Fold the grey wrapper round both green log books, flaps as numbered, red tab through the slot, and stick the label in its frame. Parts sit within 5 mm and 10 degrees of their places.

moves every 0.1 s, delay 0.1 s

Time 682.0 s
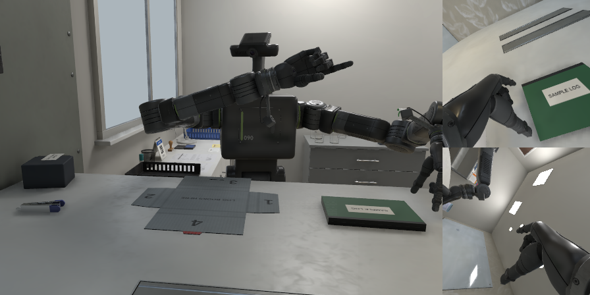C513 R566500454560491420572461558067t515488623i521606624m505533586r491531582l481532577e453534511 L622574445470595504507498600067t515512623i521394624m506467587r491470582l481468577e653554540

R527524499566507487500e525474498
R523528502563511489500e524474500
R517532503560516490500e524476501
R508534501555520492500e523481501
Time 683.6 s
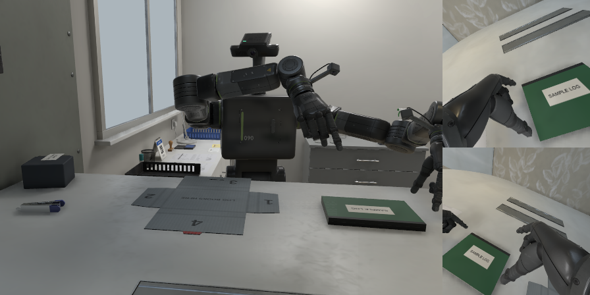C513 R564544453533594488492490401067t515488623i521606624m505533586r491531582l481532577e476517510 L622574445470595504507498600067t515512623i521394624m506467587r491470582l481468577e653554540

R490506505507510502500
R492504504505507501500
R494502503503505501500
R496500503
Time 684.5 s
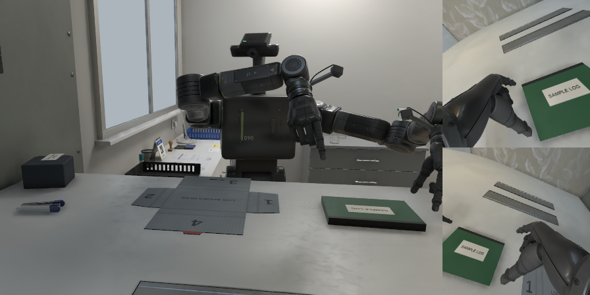C513 R560548455529596494476501403067t515488623i521606624m505533586r491531582l481532577e478517510 L622574445470595504507498600067t515512623i521394624m506467587r491470582l481468577e653554540

hold
R497499501
R496499501
R496499501
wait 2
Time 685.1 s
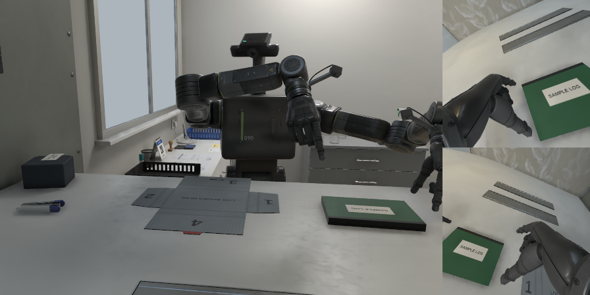C513 R559548455529596494476501403067t515488623i521606624m505533586r491531582l481532577e477517510 L622574445470595504507498600067t515512623i521394624m506467587r491470582l481468577e653554540

R499500501
R499505502
R499513502
R499528501
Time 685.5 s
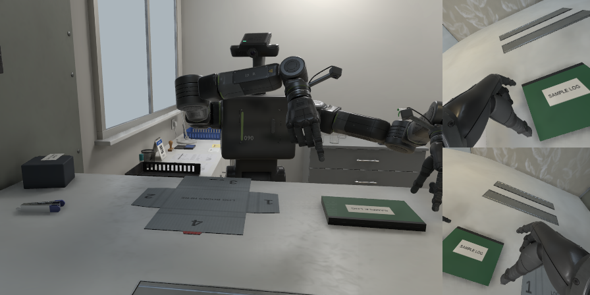C513 R559549456529596494476501403067t515488623i521606624m505533586r491531582l481532577e477517510 L622574445470595504507498600067t515512623i521394624m506467587r491470582l481468577e653554540

R499541501
R499550501
R498549501
R498537501
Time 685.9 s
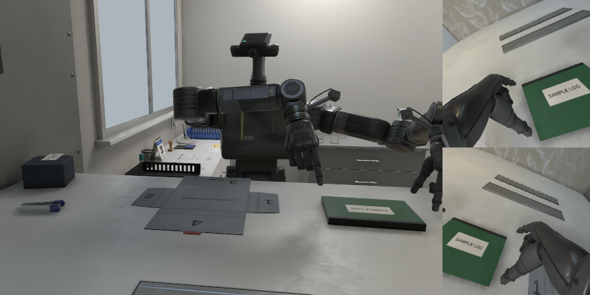C513 R559565455529596494476501403067t515488623i521606624m505533586r491531582l481532577e476525508 L622574445470595504507498600067t515512623i521394624m506467587r491470582l481468577e653554540

R498523502
R499509502
hold
R499499501
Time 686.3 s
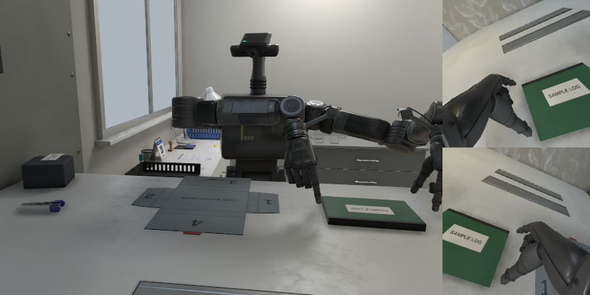C513 R559574455529596494476501403067t515488623i521606624m505533586r491531582l481532577e475531507 L622574445470595504507498600067t515512623i521394624m506467587r491470582l481468577e653554540

hold
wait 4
R500498501
hold
hold
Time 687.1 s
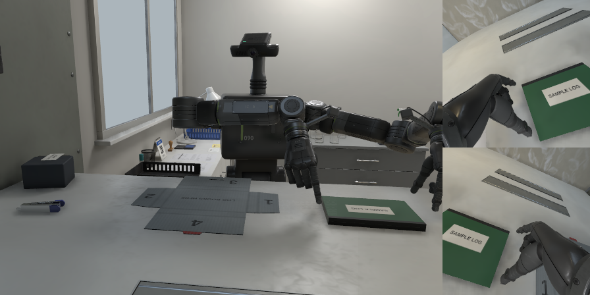C513 R559574455529596494476501403067t515488623i521606624m505533586r491531582l481532577e475531507 L622574445470595504507498600067t515512623i521394624m506467587r491470582l481468577e653554540

hold
Le501497501
Le504489503
Le506483505
Le506480505
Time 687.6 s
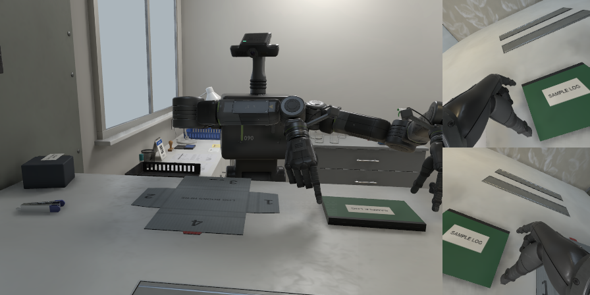C513 R559574455529596494476501403067t515488623i521606624m505533586r491531582l481532577e475531507 L622574445470595504507498600067t515512623i521394624m506467587r491470582l481468577e653553541

Le505481505
Le504480504
Le503481503
Le503481504
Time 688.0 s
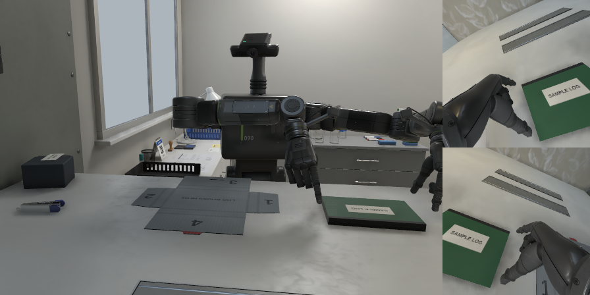C513 R559574455529596494476501403067t515488623i521606624m505533586r491531582l481532577e475531507 L622574445470595504507498600067t515512623i521394624m506467587r491470582l481468577e655545542

Re500501500 Le501482503
Le500479502
Re502497500 Le499479501
Le499482502
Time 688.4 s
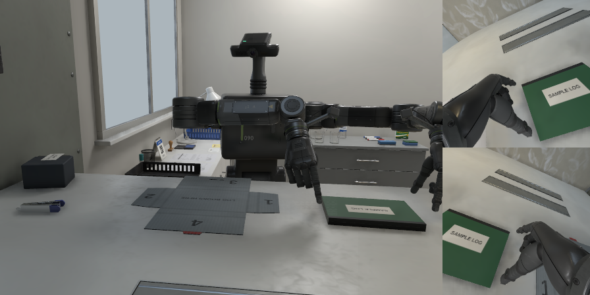C513 R559574455529596494476501403067t515488623i521606624m505533586r491531582l481532577e475531507 L622574445470595504507498600067t515512623i521394624m506467587r491470582l481468577e656537544

Le498482501
hold
hold
hold
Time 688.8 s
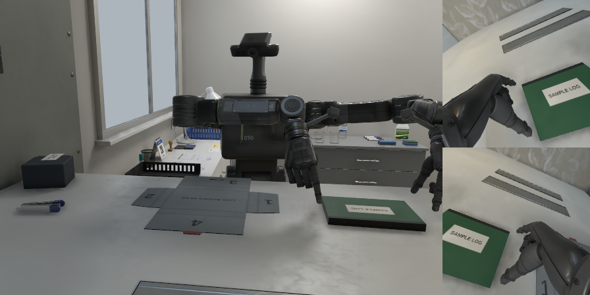C513 R559574455529596494476501403067t515488623i521606624m505533586r491531582l481532577e475530507 L622574445470595504507498600067t515512623i521394624m506467587r491470582l481468577e656531544

R499499502 L499500501
R499503502 L499503501
R499508502 L499508502
R499518501 L498516502
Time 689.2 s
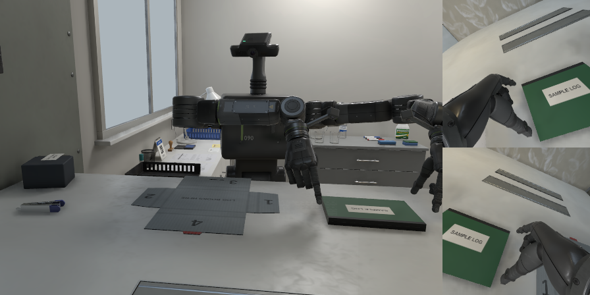C513 R559575456529596494476501403067t515488623i521606624m505533586r491531582l481532577e475531507 L622575445470595504507498600067t515512623i521394624m506467587r491470582l481468577e656531544

R500523501500501500500 L498523501
R501524501 L497524501
R501518501 L497518501
R500511501 L498510502
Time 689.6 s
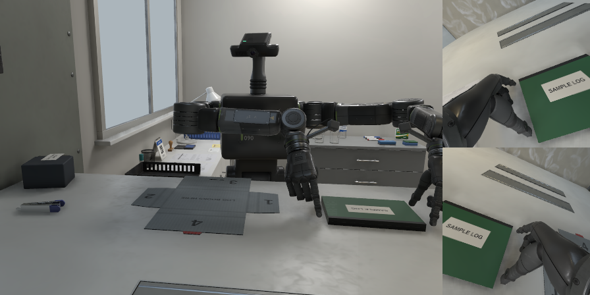C513 R560583455529596494475502403067t515488623i521606624m505533586r491531582l481532577e476535506 L621584445470595504507498600067t515512623i521394624m506467587r491470582l481468577e656534544

R499505501 L498504502
L499501502
hold
hold
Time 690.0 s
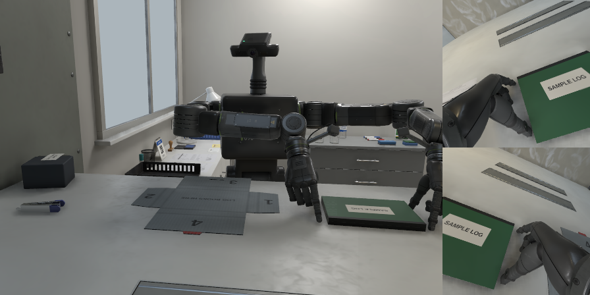C513 R560586456529596494475501403067t515488623i521606624m505533586r491531582l481532577e476537506 L621586445470595504507499600067t515512623i521394624m506467587r491470582l481468577e656536544

R499500501
hold
R500500501 L497500501
R503500500 L494500501
R507500499 L491500502e498495498
R510500499 L488500503e498494498
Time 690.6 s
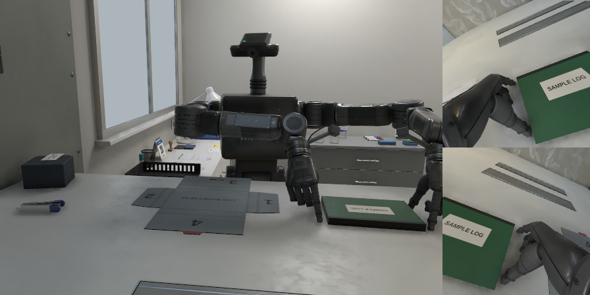C513 R561586455529596494475501403068t515487623i521606624m505533586r491531582l481532577e476537506 L620586445470595504507498600067t515513623i521394624m506467587r491470582l481468577e656536544

R510500499 L487499503e499497500
R509500500 L487500503t503500500
R507499500t506501501 L489499502t506500501
R506498501i501500500 L490498502t509500501
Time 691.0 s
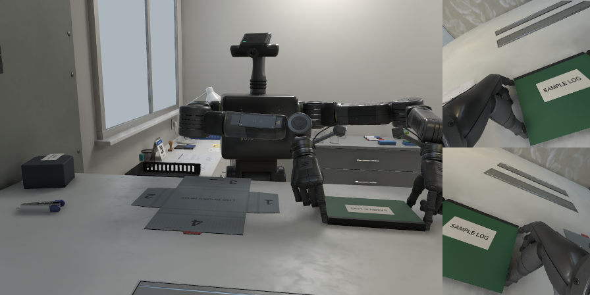C513 R564586454528596494475502403068t508487622i520606624m505533586r491531582l481532577e480537506 L618586446471595504507498600067t508513622i519393624m506467587r491470582l481468577e656534544

R505495502 L491495501i502500500
R504490502 L492491502t510501501
R504486502i502501500e504491501 L492486502
R504482502e505490501 L492482502
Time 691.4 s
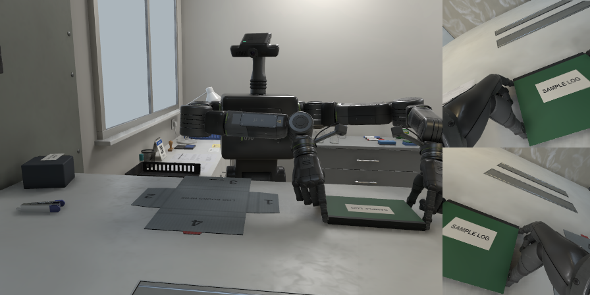C513 R564584454528596495475502403068t506487622i518606624m505533586r491531582l481532577e480537506 L618585446471596504507498600067t507513622i518394624m506467587r491470582l481468577e656534544

R503484503e505490501 L492483502
R503488503e504494501 L492487502
R503492502e506498500
Re505501500
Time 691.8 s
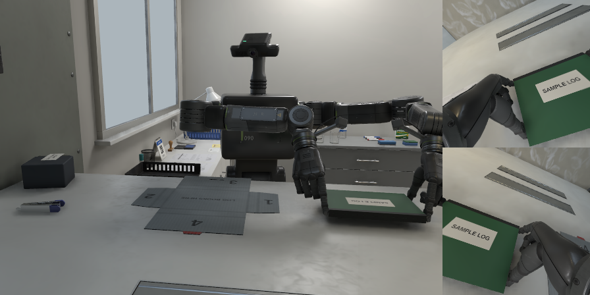C513 R564580454528596495475502403068t506488622i518607624m505533586r491531582l481532577e480534506 L618580446471596504507498600067t507513622i518394624m506467587r491470582l481468577e656532544

hold
hold
L492495502
hold
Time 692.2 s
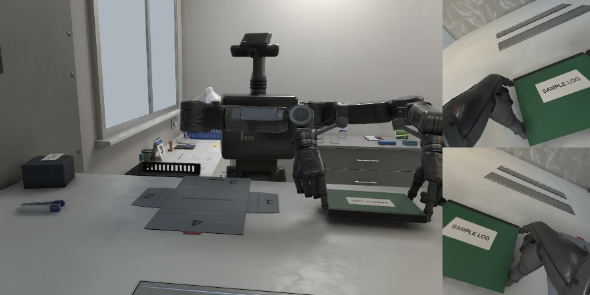C513 R564580454528596495475502403068t506488622i518607624m505533586r491531582l481532577e480534506 L618580446471596504507498600067t507513622i518394624m506467587r491470582l481468577e656532544

R502496502 L490495503
R499496503 L485496504
R489497505 L476496506
R479496508 L466496508
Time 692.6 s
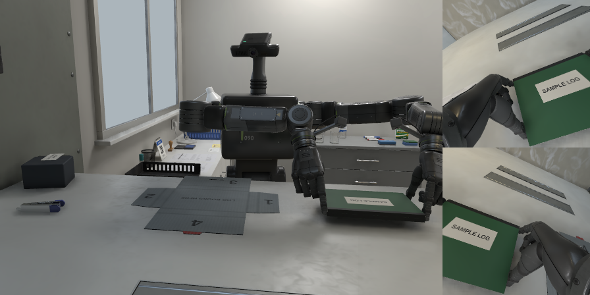C513 R563580455528596495475502403068t505488622i518607624m505533586r491531582l481532577e480534506 L616580446471596504507498600067t506512622i517394624m506467587r491470582l481468577e656532544

R467496511e466497503 L455496511
R459496513e459496505 L446496514e492489493
R454496514500499499500e454497508 L441496516e489487490
R452496515e453500511 L440495516499500501500
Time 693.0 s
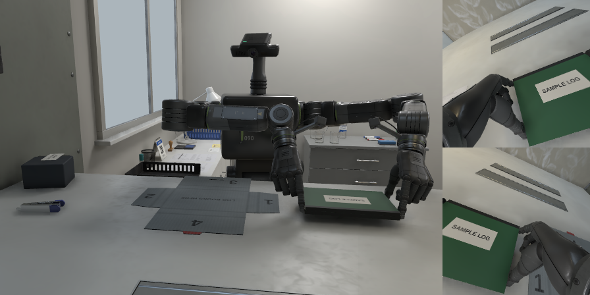C513 R549580458528596494475502403068t505488622i517607624m505533586r491531582l481532577e467533507 L602580450471596504507498600067t506512622i517394624m506467587r491470582l481468577e655530543

R452496515e454500514 L441496516
R453497515e454501517 L441496516500500501500
R453497515499499499500e455501520 L441496517
R452497514e456502523 L440496517500500501500
